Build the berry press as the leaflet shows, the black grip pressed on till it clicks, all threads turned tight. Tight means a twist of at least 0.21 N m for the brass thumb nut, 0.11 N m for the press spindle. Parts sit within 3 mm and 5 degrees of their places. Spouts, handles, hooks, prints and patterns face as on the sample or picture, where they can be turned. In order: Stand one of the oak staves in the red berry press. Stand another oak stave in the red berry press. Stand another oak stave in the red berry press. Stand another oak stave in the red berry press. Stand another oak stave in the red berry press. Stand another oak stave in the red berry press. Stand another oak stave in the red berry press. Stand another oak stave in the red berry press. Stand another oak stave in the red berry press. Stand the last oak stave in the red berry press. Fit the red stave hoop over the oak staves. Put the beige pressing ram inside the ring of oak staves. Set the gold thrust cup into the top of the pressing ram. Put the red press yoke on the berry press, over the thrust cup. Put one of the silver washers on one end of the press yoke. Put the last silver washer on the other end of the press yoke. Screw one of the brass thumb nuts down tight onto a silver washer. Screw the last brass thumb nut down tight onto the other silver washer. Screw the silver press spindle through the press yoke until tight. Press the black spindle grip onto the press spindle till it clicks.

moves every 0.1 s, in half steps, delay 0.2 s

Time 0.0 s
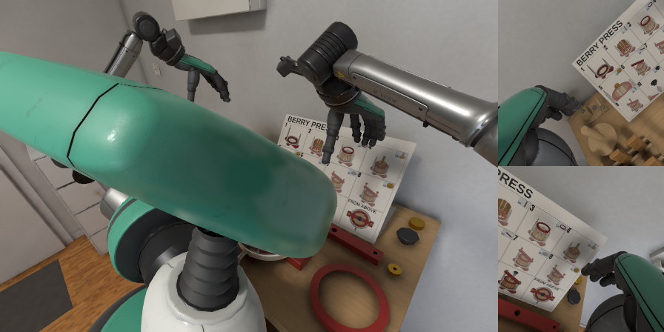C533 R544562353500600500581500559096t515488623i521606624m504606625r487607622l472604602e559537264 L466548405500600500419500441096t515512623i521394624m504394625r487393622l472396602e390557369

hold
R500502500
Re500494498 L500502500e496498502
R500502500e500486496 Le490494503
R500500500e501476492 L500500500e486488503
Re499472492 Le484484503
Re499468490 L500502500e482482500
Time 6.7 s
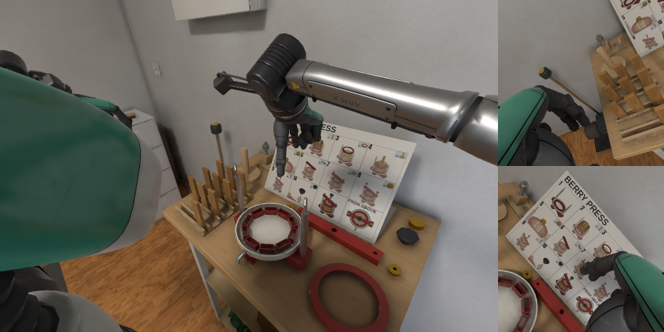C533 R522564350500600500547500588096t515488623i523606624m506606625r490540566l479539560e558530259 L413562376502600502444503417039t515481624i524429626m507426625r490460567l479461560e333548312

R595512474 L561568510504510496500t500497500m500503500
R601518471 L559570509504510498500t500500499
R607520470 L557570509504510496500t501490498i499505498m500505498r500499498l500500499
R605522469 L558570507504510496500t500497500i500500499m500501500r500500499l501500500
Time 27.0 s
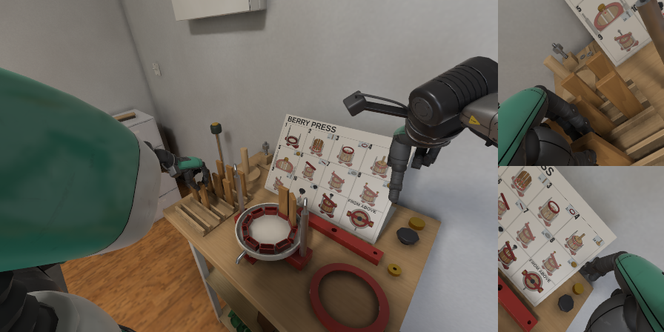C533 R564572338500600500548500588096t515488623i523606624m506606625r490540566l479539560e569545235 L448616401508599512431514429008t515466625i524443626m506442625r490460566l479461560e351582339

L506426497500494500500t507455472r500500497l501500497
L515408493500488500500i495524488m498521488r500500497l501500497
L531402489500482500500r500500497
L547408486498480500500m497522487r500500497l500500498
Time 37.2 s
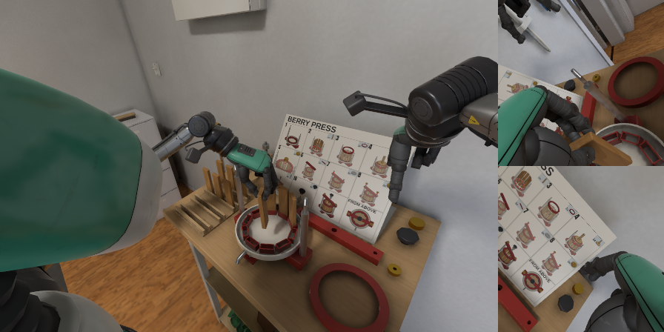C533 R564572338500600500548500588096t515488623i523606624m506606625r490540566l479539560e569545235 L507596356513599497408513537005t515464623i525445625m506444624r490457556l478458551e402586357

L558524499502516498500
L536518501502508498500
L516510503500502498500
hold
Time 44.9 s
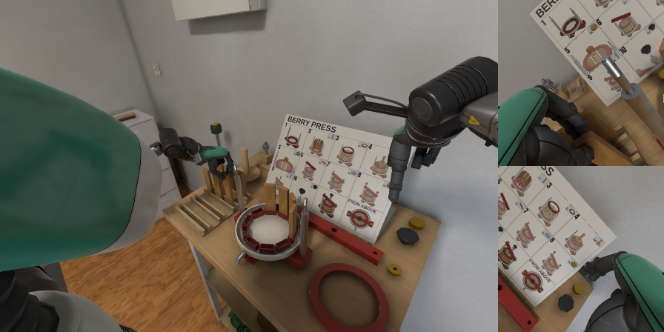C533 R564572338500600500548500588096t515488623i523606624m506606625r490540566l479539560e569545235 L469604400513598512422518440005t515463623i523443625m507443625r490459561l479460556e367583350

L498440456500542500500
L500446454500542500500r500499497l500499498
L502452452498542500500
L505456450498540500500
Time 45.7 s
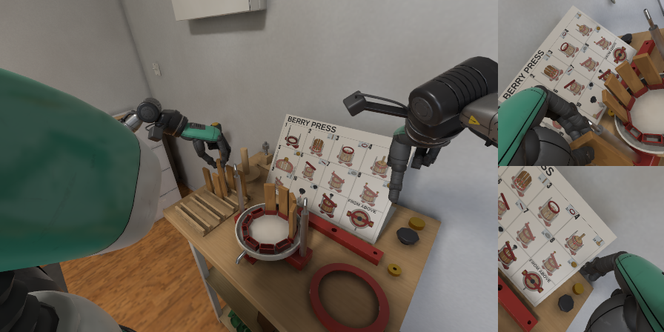C533 R564572338500600500548500588096t515488623i523606624m506606625r490540566l479539560e569545235 L471583379517598503402517496005t514464623i523443625m507443625r490458557l478459552e369579352

L531498451498540500500e533504513
L534506453498542500500
L538512455498542500500
L542514460500540498500
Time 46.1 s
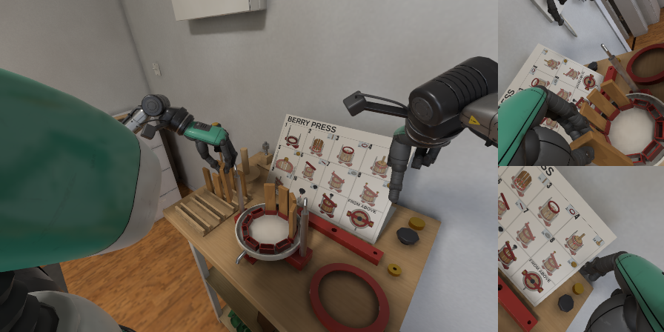C533 R564572338500600500548500588096t515488623i523606624m506606625r490540566l479539560e569545235 L478583369517599497405517525005t514464623i523443625m507443625r490457556l478459551e376580355

L546518462500540498500
L547520464500540500500
L549522466500540500500
L551522466500540500500
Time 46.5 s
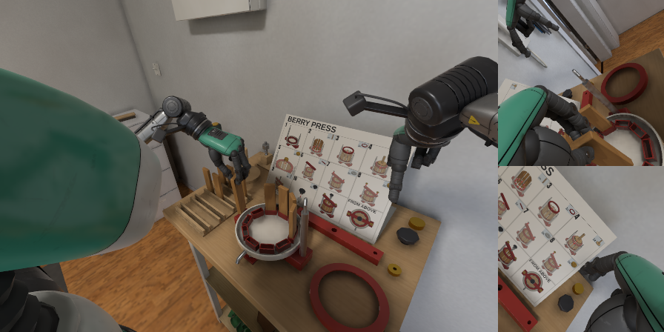C533 R564572338500600500548500588096t515488623i523606624m506606625r490540566l479539560e569545235 L487587361516598493415517550005t514464623i523443625m507443625r490457556l478459551e388583357

L555522467500540500500
L557522467500540498500
L559524467500540498500
L561526467500540498500
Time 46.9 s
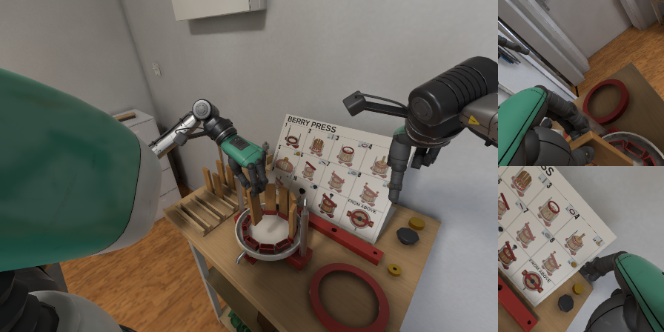C533 R564572338500600500548500588096t515488623i523606624m506606625r490540566l479539560e569545235 L498592354514598488433518572005t514464623i523443625m507443625r490457556l478459551e404584358

L559530471500536500500
L551532474500530500500
L534528483500522500500
L517522489500514498500
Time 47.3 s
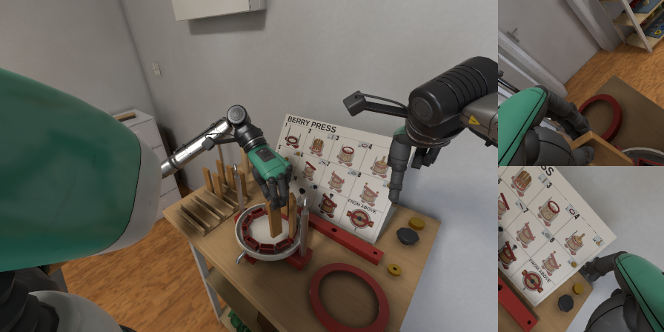C533 R565573338500600500548500588096t515488623i523606624m506606625r490540566l479539560e569545235 L508597349510598485451518585005t514464623i523443625m507443625r490457556l478459551e420583355

L506512497500506498500
hold
hold
hold
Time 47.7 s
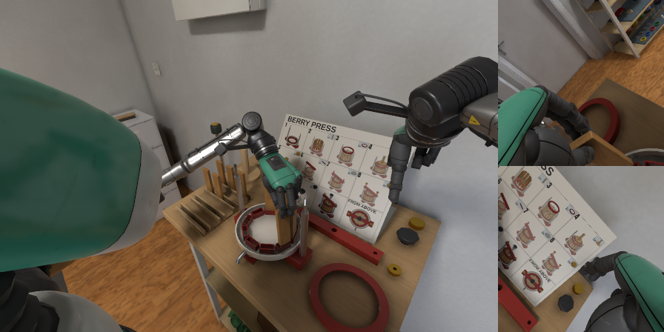C533 R564572338500600500548500588096t515488623i523606624m506606625r490540566l479539560e569545235 L510600348510598485456518588005t514464623i523443625m507443625r490457556l478459551e424584354

hold
L500500500502500502500
L500504502504500504500
L500506502505500507500
L500510502e500490502
L500510500502500502500e498496502
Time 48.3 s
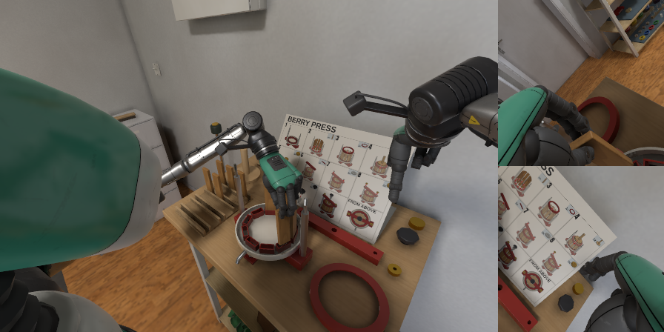C533 R564572338500600500548500588096t515488623i523606624m506606625r490540566l479539560e569545235 L510601348508599486456516588005t514464623i523443625m507443625r490457556l478459551e424583354

L498510500
L498512500
L500510500t508457474i495523489m497523487
L500512500
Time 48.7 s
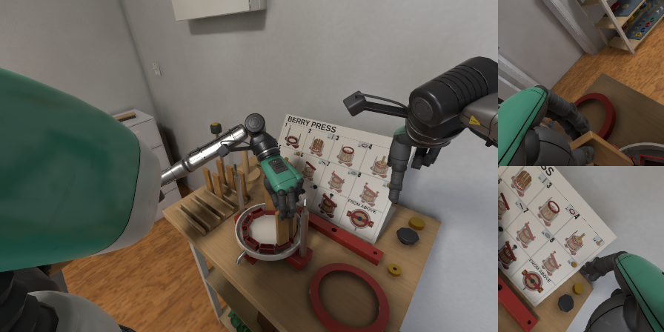C533 R564573338500600500548500588096t515488623i523606624m506606625r490540566l479539560e569545235 L510603348506599488456514589005t514464623i523443625m507443625r490457556l478459551e424583354

L500512500
L498512500t505466483i495517492m498518490
L500512500t501487496i497506498m499506497
L500510500t499500500i499499500m501500500
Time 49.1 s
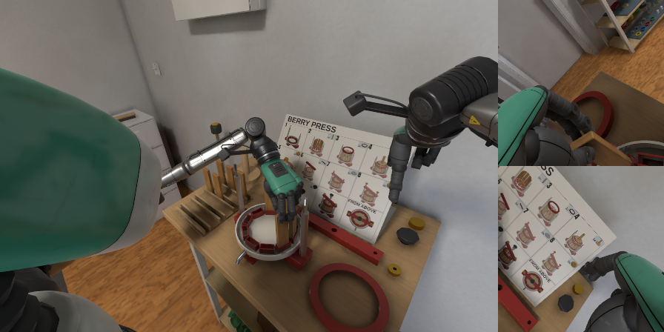C533 R564572338500600500548500588096t515488623i523606624m506606625r490540566l479539560e569545235 L510606348507599488456514589005t515464624i526444625m506443625r490457556l478459551e423584354

L500506500t500501500i499498500m501498500
Li500498500m501498500
Lt500501499i500498499m500498499
Lt500505500i500495500m500495500r500501501l500501501
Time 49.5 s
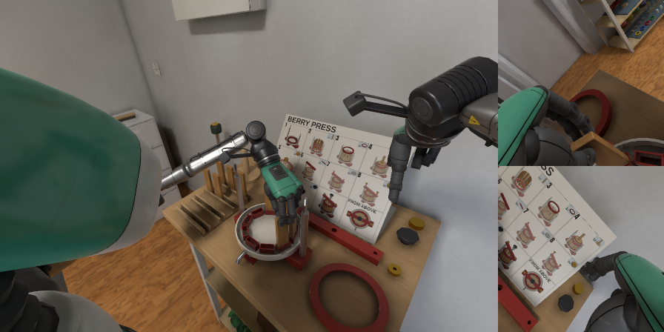C533 R564572338500600500548500588096t515488623i523606624m506606625r490540566l479539560e569545235 L510608348507599488456514589010t515467624i525442625m507441625r490457556l478459551e423585353

Lt500509500i499491500m500491500r500503503l501502503
Lt500507500m499493500r500502506l501502505
Lt500503500i499496500r500501504
Lr500500503
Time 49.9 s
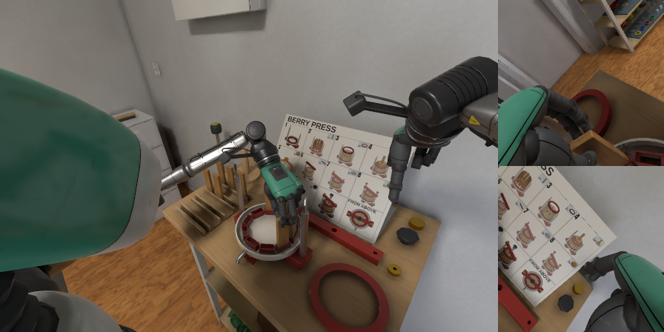C533 R564572338500600500548500588096t515488623i523606624m506606625r490540566l479539560e569545235 L510607348507599488456514589024t515473624i525435625m507434625r490460558l478460553e423585353

Lr500500502l500500502
Lr500500502
L498488500r500500502l500500502
L498470500500498500500r500500502
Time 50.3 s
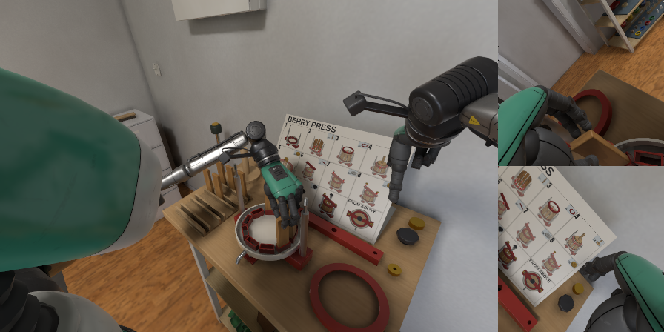C533 R564572338500600500548500588096t515488623i523606624m506606625r490540566l479539560e569545235 L510607348507599488456514589027t515474624i524432625m506432625r490460563l478461557e423585353

L487462507502492500500r500500502l501500502
L470466515502482502500r500500502
L453470528500472502500
L443472535500466500500
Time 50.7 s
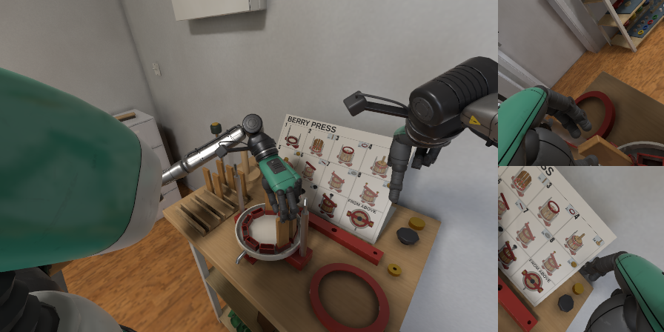C533 R565572338500600500548500588096t515488623i523606624m506606625r490540566l479539560e569545235 L507601350507599489448513585027t515474624i524432625m506432625r490460566l479461559e420583355

L440474539500462500500e416500515
L440478537500460502500e417496511
L445480535500460502500
L447480533500462502500
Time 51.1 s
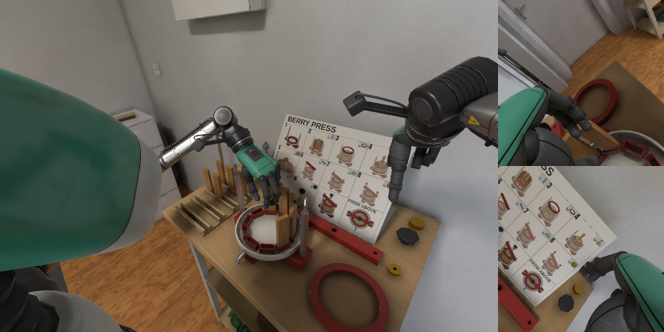C533 R564572338500600500548500588096t515488623i523606624m506606625r490540566l479539560e569545235 L495596358509599491428513568027t515474624i524432625m506432625r490460566l479461559e404583358

L449482532500462502500
L449484532500460500500
L451486532500460500500
L451486534500462502500
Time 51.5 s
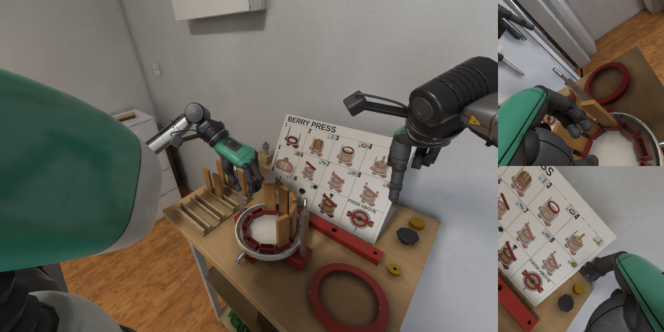C533 R564572338500600500548500588096t515488623i523606624m506606625r490540566l479539560e569545235 L486593364511599494413513548027t515474624i524432625m506432625r490460566l479461559e390583357

L453488534500462502500
L455490534500460502500
L455494536502460502500e439484482
L456496538502462500500
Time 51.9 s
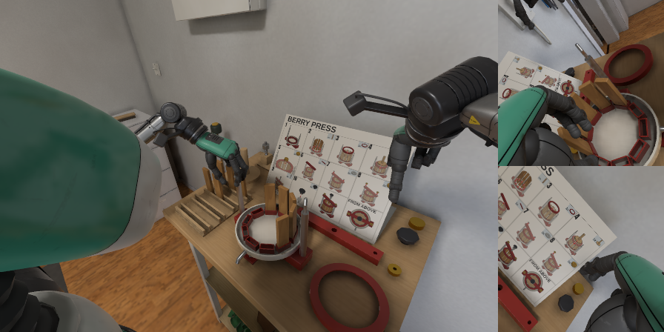C533 R564572338500600500548500588096t515488623i523606624m506606625r490540566l479539560e569545235 L476590371512599497403512522027t515474624i524432625m506432625r490460566l479461559e377582355

L460500541500462500500
L464504543500462502500
L469510549500460502500
L475512552502460500500
